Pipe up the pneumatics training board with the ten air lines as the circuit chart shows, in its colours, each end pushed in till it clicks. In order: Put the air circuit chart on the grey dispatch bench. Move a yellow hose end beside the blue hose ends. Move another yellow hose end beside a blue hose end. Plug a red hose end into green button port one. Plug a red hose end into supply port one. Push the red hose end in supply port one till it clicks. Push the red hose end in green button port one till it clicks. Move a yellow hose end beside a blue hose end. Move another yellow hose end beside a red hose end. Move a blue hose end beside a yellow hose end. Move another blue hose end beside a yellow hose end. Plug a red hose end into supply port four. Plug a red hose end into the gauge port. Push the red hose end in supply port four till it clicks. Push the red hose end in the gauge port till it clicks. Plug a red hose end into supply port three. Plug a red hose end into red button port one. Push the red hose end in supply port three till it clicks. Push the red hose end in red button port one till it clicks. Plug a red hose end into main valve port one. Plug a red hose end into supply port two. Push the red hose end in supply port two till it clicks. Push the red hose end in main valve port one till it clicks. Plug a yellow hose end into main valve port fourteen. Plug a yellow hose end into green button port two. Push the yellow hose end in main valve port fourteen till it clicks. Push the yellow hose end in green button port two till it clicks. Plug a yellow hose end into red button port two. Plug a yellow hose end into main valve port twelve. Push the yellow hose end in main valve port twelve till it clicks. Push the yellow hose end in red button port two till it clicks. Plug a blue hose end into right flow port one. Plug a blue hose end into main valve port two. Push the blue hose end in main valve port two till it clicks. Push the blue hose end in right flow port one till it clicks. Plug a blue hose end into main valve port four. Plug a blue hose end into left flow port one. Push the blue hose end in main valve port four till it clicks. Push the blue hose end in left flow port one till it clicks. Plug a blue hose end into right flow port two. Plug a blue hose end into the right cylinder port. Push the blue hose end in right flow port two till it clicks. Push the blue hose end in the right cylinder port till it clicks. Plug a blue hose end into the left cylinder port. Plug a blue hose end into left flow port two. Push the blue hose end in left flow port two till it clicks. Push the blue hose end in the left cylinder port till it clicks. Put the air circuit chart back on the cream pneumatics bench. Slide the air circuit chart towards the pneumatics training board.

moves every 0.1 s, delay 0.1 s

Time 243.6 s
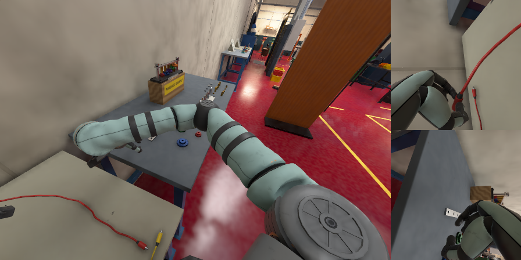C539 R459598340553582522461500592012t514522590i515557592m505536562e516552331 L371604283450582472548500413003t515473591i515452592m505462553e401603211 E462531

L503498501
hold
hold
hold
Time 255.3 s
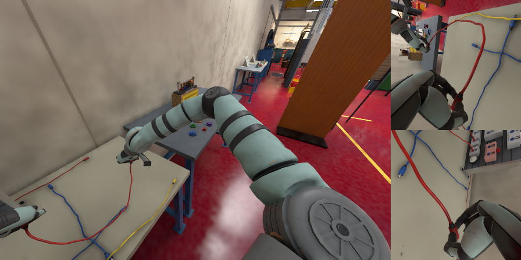C535 R433614353496585552407516467003t515527590i515549591m505537553e518534336 L389611288450585519442483421003t515472590i515452592m505462553e409616211 E462531

R495489501500490499500 L506499498499508499500
R499494500500494500500 L503499499t500495498i501505497
Lt500497499i500504499
Lm500500501
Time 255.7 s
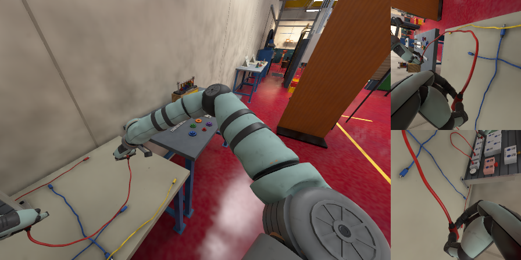C535 R431611354491585551411517457003t515527590i515549591m505537553e519534336 L391611288452585521436483425003t515472590i515452592m505462553e408616210 E462531

L501498499i501504498
hold
hold
hold
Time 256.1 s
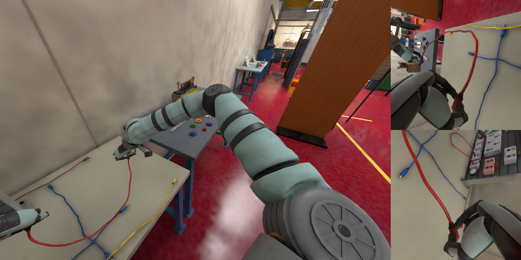C535 R431611354492585551411517457003t515527590i515549591m505537553e519534336 L391611288452585521436483425003t515473591i515452592m505462554e408616210 E462531

L500498499
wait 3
B502501504
B509503515
B517507531
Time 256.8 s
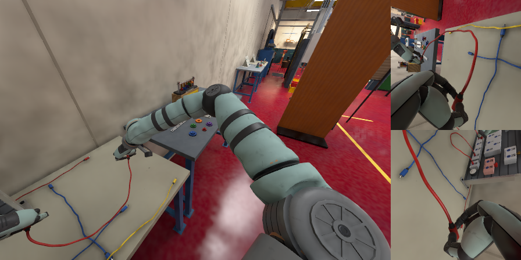C535 R431611354491585551411517457003t515527590i515549591m505537553e516534337 L390611288452585521436483425003t515473591i516452592m505462554e406616210 E462531

B525510545
B532513556
B537515564
B538516568
